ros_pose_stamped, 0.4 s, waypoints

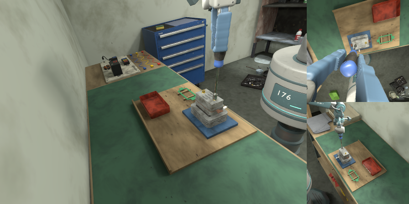R 497 -100 1162, -1 0 -100, -58 -81 0, 33. Base. Camera 863 238 1317, -29 -77 -57, -87 46 -16
pose: {position: {x: 0.4965, y: -0.1002, z: 1.1621}, orientation: {x: -0.952, y: 0.307, z: 0.005, w: 0.000}}
gripper: {position: 0.0327}
base: {forward: 0.0000, left: 0.0000, turn_left: 0.000}

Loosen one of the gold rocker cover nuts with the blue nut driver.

pose: {position: {x: 0.4989, y: -0.1007, z: 1.1620}, orientation: {x: -0.976, y: 0.219, z: 0.002, w: -0.002}}
gripper: {position: 0.0169}
